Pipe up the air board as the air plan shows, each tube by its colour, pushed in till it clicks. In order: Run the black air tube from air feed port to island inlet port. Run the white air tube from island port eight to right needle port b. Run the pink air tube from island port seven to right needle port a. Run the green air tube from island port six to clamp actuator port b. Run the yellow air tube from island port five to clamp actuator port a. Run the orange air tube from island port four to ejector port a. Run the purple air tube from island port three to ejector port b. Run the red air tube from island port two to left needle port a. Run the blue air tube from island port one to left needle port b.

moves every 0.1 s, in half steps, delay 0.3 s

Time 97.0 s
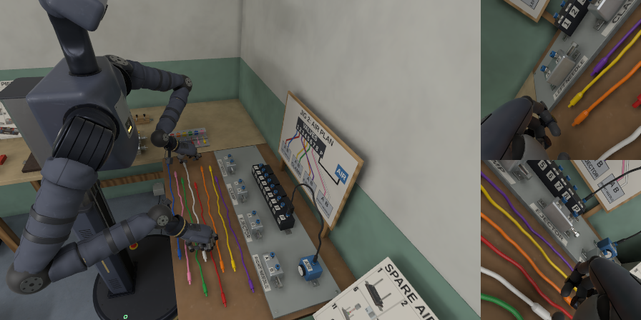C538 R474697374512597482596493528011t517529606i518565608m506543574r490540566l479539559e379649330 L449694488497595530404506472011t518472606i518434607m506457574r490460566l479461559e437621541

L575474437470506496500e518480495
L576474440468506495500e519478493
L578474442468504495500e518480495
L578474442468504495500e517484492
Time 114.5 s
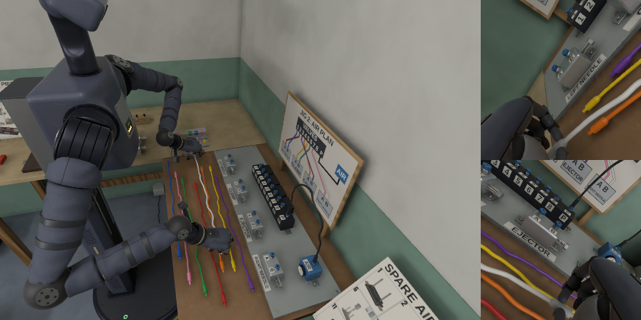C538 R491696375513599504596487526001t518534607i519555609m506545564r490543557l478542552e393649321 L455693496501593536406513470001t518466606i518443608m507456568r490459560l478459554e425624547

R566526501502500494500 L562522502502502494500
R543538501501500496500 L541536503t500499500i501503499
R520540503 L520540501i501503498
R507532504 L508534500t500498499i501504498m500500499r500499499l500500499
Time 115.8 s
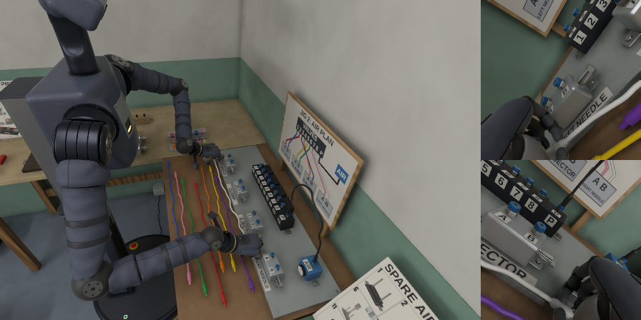C538 R516705376521598506594478526001t518534606i519556609m506545564r490543556l478542551e413656329 L477700496511592538406522474001t518466606i519443608m507456567r490458560l479460554e432625542

R500512500472506495500t500502500m500499503r500499503l501499503
R499510502467508493500i500497499m500499503r500499503l501499503
R499510502465508493500m500500503
R500510500465508493500m500500503r500500502l500499502
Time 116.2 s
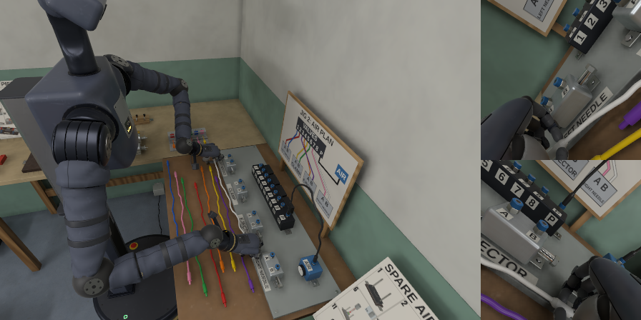C538 R516706376524597500594477526000t517534606i519555608m506544565r490542558l478541553e412658331 L477700496511592538406522474001t518466606i519443608m507456567r490458560l479460555e432625542

R498508499465508493500
R498508499465508493500m500500502r500500502
R498508499465510493500 L502500499
R499508498465510493500
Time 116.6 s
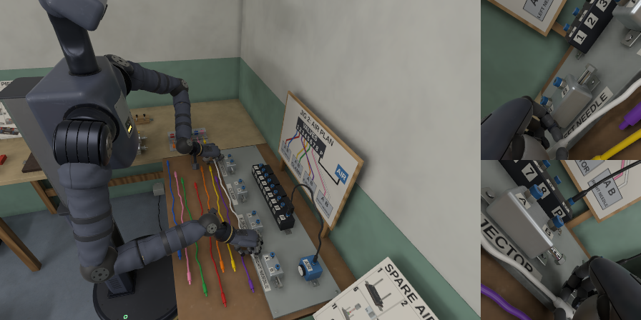C538 R517706375529592474594478526001t517534607i519556608m506544569r490541561l479540556e409663342 L477700496511592538406522474001t518466606i519443608m507456567r490458560l479460555e432625542

R499508498469508494500l501500501
R499508498481504495500
R499508496492502498500i500497500m500500501
R499508496
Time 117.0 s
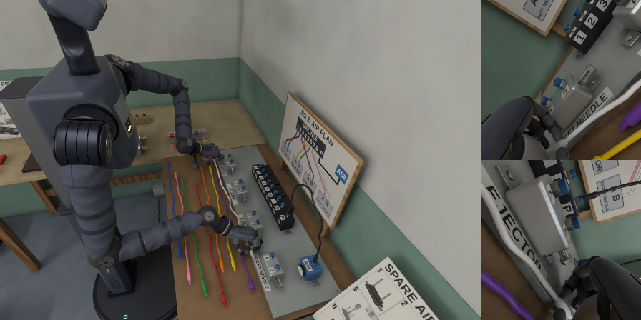C538 R516705375533581451594478526001t517534607i519556608m507543570r490541563l478540556e407667353 L477700496511592538406522474001t518466606i519443608m507456567r490458560l479460555e433625542

hold
R498506499t501504498i501496499e503500495 L501500502
R494502515t501506497i501494498m500500498r500500499l500500499e508500492 L501500521
R487492534501500502500m500500497r500500497l500500498e508500494 L502500540
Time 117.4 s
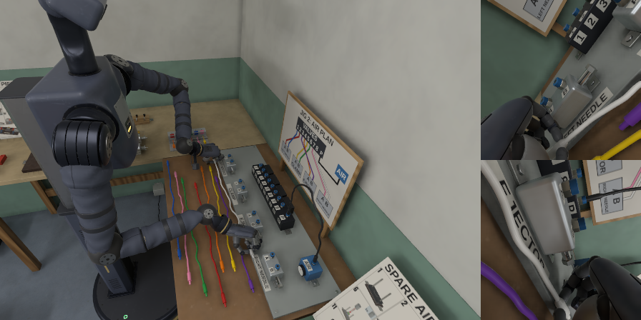C538 R516705375534577446594477526001t517533607i519556608m507543571r490541563l479540557e407667356 L477700496511592538406522474001t518466606i519443608m507456567r490458560l479460555e433625542

R465470544505500503500m500500497l500500498e490498497 L498500553
R449452544508498502500t501505498m500500497r500500497l501501498e471498500 L494500559
R449458542510498503500m500500497r500501497l501501498e476498496 L495504557
R465476538508498502500t501506497i501494497m500500497l500501498e496498491 L499512549
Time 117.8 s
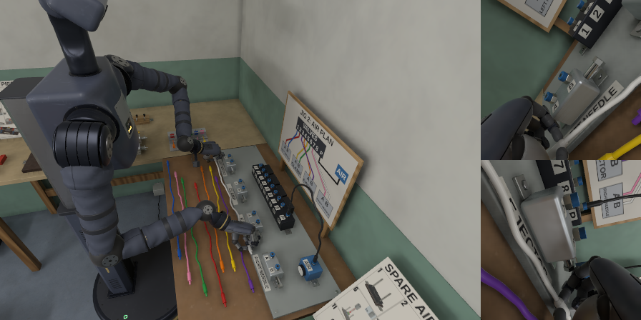C538 R514704379533578447594478526001t517534606i519556609m507543569r490541561l479540555e408667355 L477700502510592539406522474001t518466606i519443608m507456567r490458560l479460555e430623545

R487504524m500501498r500501498l500500498e506498493 L506524531
R504526509m500501498r499501498l500501498 L509530511
R506522502 L506522500
hold
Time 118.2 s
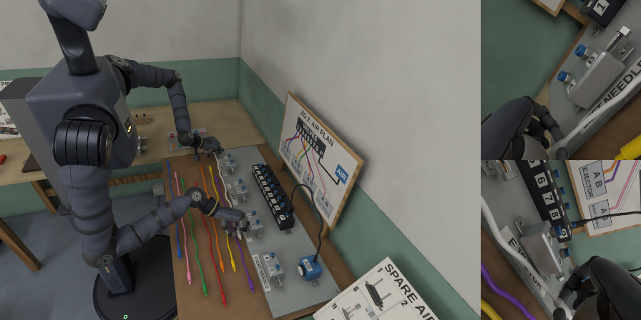C538 R505696388533581452594478526001t517534607i519556609m507544565r490542558l479541553e404667354 L476702513511592538406522474001t518466606i519443608m507456567r490458560l479460555e424618551

hold
R500500500
hold
L500502500
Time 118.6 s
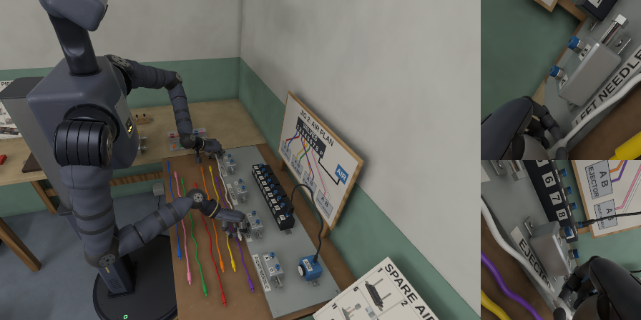C538 R506700389532581452594478526001t517534606i518556609m507544563r490543556l478542551e405667355 L477705514511592538406522474001t518466606i519443608m507456567r490458560l479460555e424620550

L500506500
L502506501508500502500
L502506501519496505500t500500501m500500501e529512477
L502506501527494507500r500501501
